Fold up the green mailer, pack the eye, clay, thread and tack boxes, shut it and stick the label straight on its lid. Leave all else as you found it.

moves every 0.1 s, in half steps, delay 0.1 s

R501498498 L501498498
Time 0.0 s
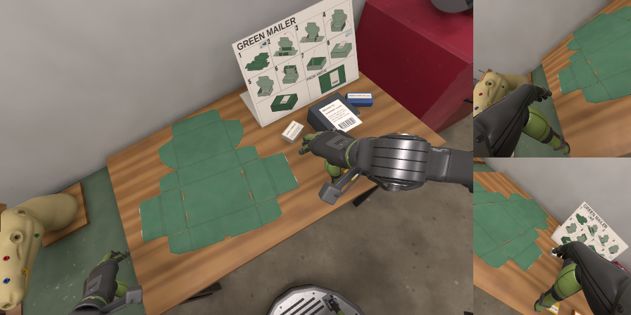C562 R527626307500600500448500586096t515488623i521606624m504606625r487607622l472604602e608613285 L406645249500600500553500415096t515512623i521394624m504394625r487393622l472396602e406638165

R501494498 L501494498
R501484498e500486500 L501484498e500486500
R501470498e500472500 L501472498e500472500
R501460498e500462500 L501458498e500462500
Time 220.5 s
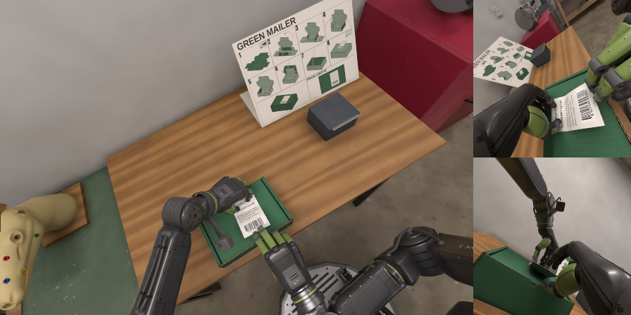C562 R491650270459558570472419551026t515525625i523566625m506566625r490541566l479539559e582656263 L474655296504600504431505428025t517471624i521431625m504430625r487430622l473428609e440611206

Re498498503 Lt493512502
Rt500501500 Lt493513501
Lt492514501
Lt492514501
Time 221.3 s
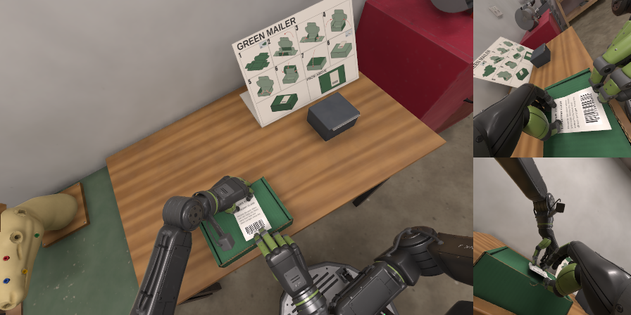C562 R491650269459558570472419551024t515527624i523566625m506566625r490541566l479539559e581656263 L475654296504600504431506428027t516473624i521431625m504431625r487430622l473428609e440611206

Lt491516501
Lt492516501
R499500502
Lt493514501
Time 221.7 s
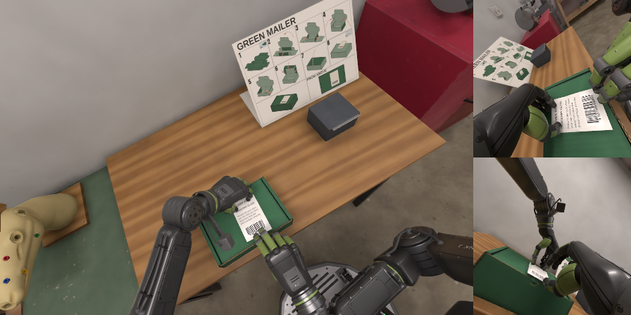C562 R491651269459558570472419551024t515527624i523566625m506566625r490541566l479539559e581656263 L475654296504600504431505428031t514477624i521431625m504431625r487430622l473428609e440611206

Rt500497500i500502500m500502500 Lt494512501
R506496499t500492500i500508500m500508500 L494514495t494511501
R517490498 L497506495500502500500t495509501
R530484498 L502496491t496507501
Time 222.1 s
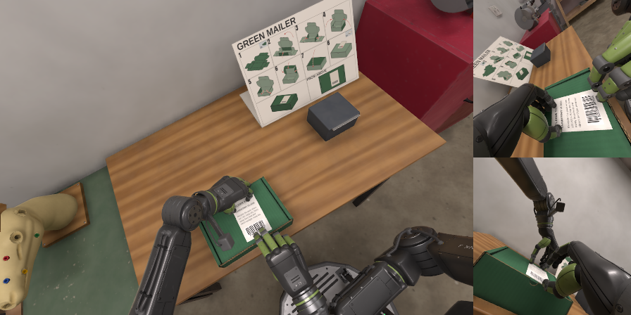C562 R491650269459558570472419551034t515522624i524571625m506571625r490541566l479539559e582656263 L475654296503600503431505428036t512481625i521431625m504431625r487430622l473428609e440610206

R541478499i500501500m500501500 L507484488501504498500t499503501
R552474502t500494500i500505500m500505500 L517478478t502497500
R559468506t500498500i500502500m500502500e538498520 L525482468t505491499
R561466512t500491500i500509500m500509500e539494525 L524496466t505491499
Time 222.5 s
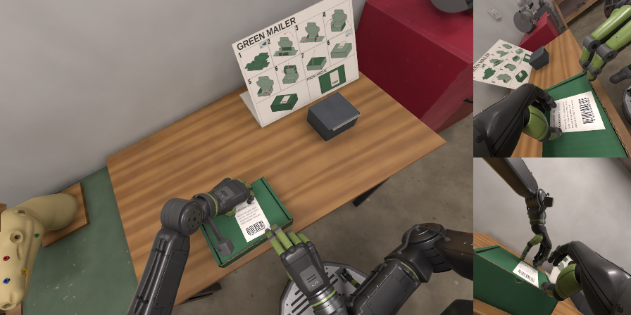C562 R500646270459559570472419552044t515517624i524576625m506577625r490541566l479539559e588657264 L477652292504600504429505429039t510484626i521431625m504431625r487430622l473428609e438610204

R560466521e543492526 L521512470t504493499
R557470527i500506500e547492521 L512522481
R547476524e547496511 L506524492
R529486512 L504516498
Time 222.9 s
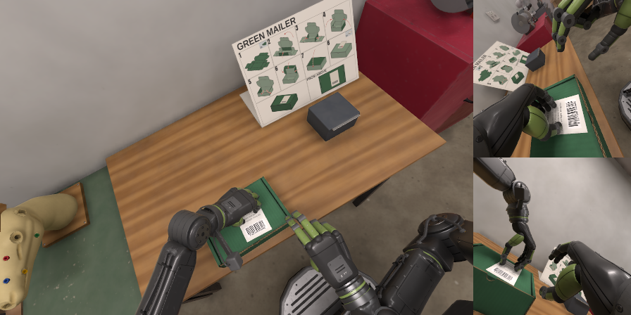C562 R513639274459559570472419552059t514510624i524584625m506584625r490541566l479539559e598655270 L480655287504600504429506429030t515476625i521431625m504431625r487430622l473428609e437611199

hold
hold
hold
hold
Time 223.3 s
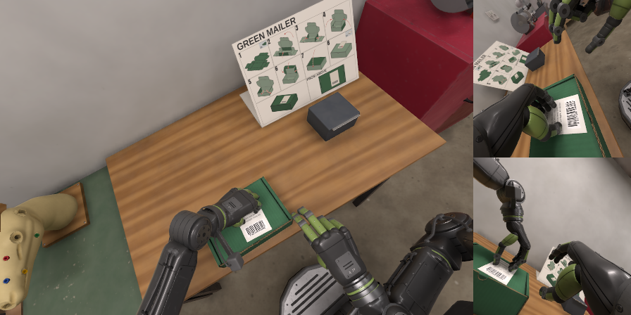C562 R515638275459558570472419551059t514510624i524584625m506584625r490541566l479539559e601655270 L480655287504600504429505429031t515476624i521431625m504431625r487430622l473428609e437611199

Lt501499500
hold
R503498500
Lt501498500
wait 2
L504516498
L507520498
L507524498t501498501
L507528498
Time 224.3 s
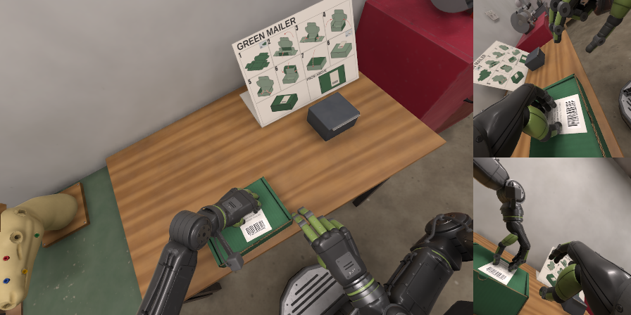C562 R515637275459558570472419551059t514510624i524584625m506584625r490541566l479539559e601655270 L480655287503600504430505429031t515476624i521431625m504431625r487430622l473428609e437611199

L507524498
L505516497
L508506493t503496500
L509496489
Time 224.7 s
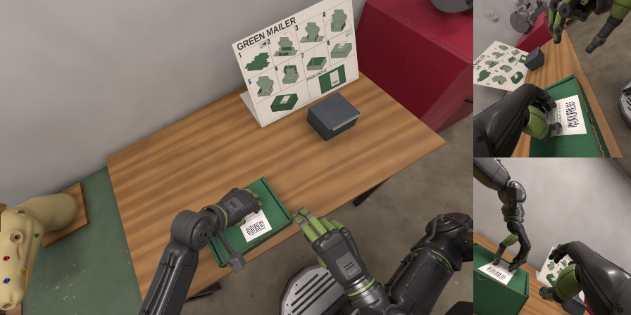C562 R515638275459558570472419551059t514510624i524584625m506584625r490541566l479539559e601655270 L480655287503600503429504429031t513477625i521431625m504431625r487430622l473428609e438611200

R503498500 L516488477
L520486468t501500500
L522498466t499502500e491496475
L519512472
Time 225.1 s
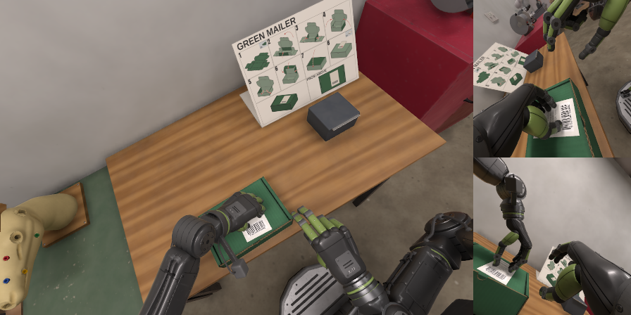C562 R515638275459559570472419551059t514510624i524584625m506584625r490541566l479539559e601655270 L483653283504600503429505429028t516473625i521431625m504431625r487430622l473428609e436611196

L511520483
L505524494
L504526495
Lt500501500
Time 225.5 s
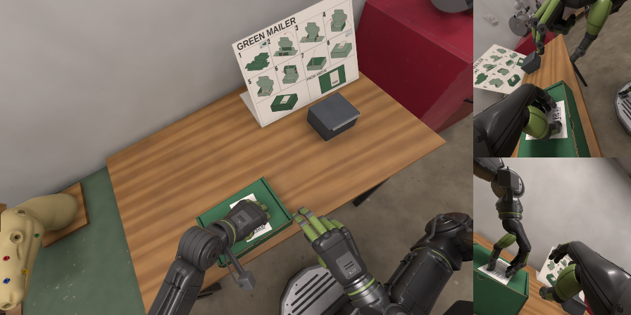C562 R515637275459558570472419551059t514510624i524584625m506584625r490541566l479539559e601655270 L485655279504600505429506429029t515475624i521431625m504431625r487430622l473428609e436611193

L502520497
L500510497
L491496495
L478480496t502510501i500493500m500493500r500494500l500494500
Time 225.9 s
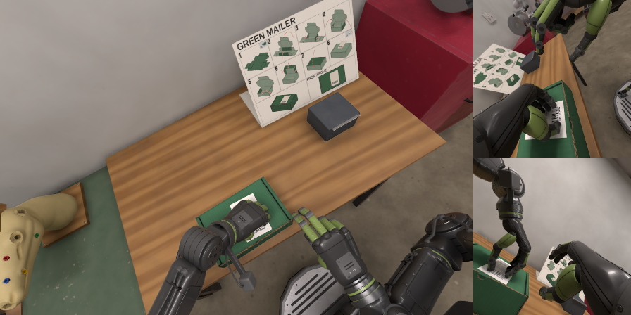C562 R515638275459558570472419551059t514510624i524584625m506584625r490541566l479539559e601655270 L485655279503600503429505429028t514474624i521431625m504431625r487430622l473428609e436611194

L457464494t501523500i500481500m500483500r500483500l500482500
L439458490i500482500m500483500r500483500l500485500
L421460487t500511500i500488500m500488500r500488500l501492499
L411462487r500495500l500496499
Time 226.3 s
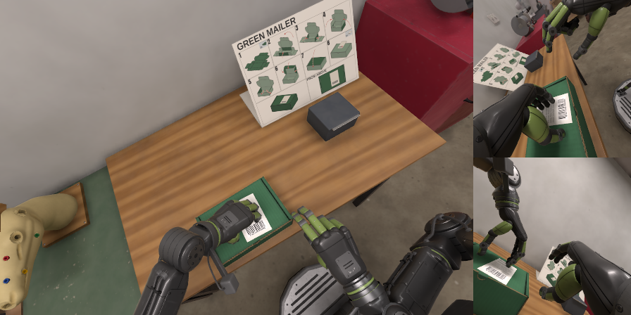C562 R515638275459558570472419551059t514510624i524584625m506584625r490541566l479539559e601655270 L476649278504600504429505429062t516493624i521415626m504416625r487415622l472412610e434608190

L406460487
L409462487
L413464485
L419466487e492472494
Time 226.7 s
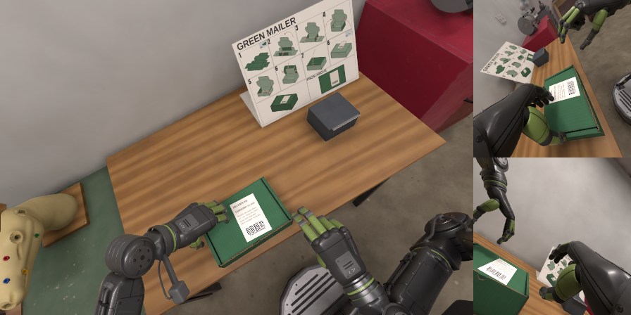C562 R515638275459559570472419551059t514510624i524584625m506584625r490541566l479539559e601655270 L456641275504600504429506429070t515496625i521411626m504411625r487411622l473410609e431603184

L435470489e494478498
L454478494e497488500
L477488497
hold
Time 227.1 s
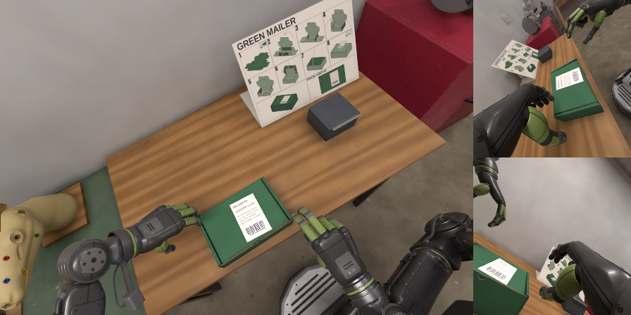C562 R515638275459558570472419551059t514510624i524584625m506584625r490541566l479539559e601655270 L441636272504600504429506429070t515496625i521411626m504411625r487411622l473410609e430599183

hold
hold
hold
hold
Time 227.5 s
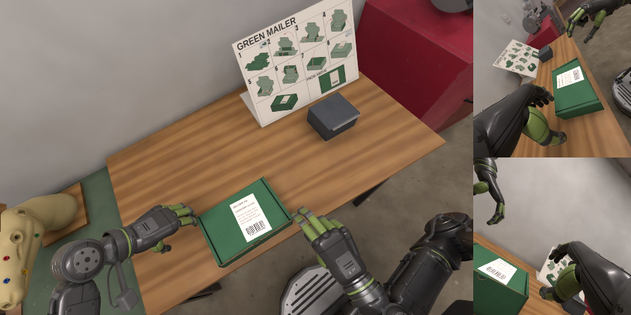C562 R515638275459558570472419551059t514510624i524584625m506584625r490541566l479539559e601655270 L440635272504600504429506429070t515496625i521411626m504411625r487411622l473410609e430599183

L504500501
hold
hold
hold
hold
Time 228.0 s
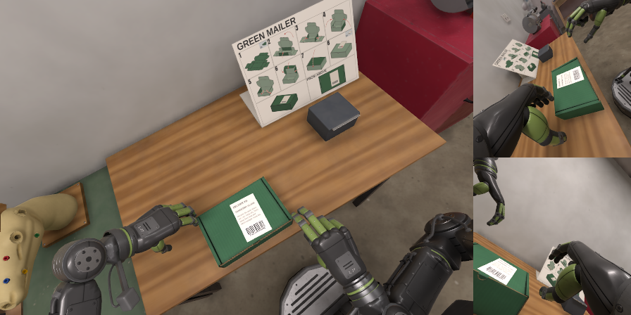C562 R515638275459558570472419551059t514510624i524584625m506584625r490541566l479539559e601655270 L440635272504600504429505429070t515496625i521411626m504411625r487411622l473410609e430599183

hold
hold
hold
hold
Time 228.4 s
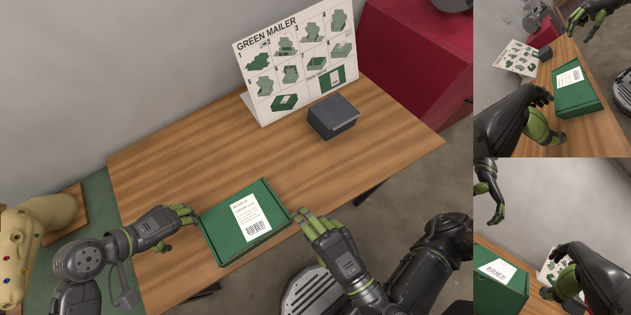C562 R515638275459558570472419551059t514510624i524584625m506584625r490541566l479539559e601655270 L440635272504600504429506429070t515496625i521411626m504411625r487411622l473410609e430599183

hold
hold
hold
hold
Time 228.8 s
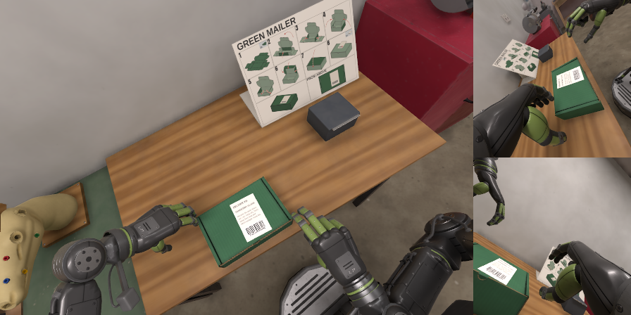C562 R515638275459558570472419551059t514510624i524584625m506584625r490541566l479539559e601655270 L440635272504600504429506429070t515496625i521411626m504411625r487411622l473410609e430599183

done
